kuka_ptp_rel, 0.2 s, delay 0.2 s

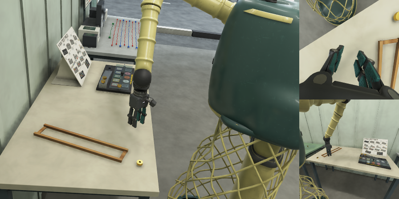R joints 113 -13 42 115 -87 -35 132, 461 177 94, 0 0 -100, 28 96 0, 42. Torso joints 845. Base. Camera -5 1194 835, 33 -81 -48, -89 -44 13

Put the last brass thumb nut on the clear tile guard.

PTP_REL {A1 -4.85, A2 -0.92, A3 4.62, A4 -1.91, A5 -2.61, A6 -6.20, A7 -9.73}
SET_torso({t1 0.9})
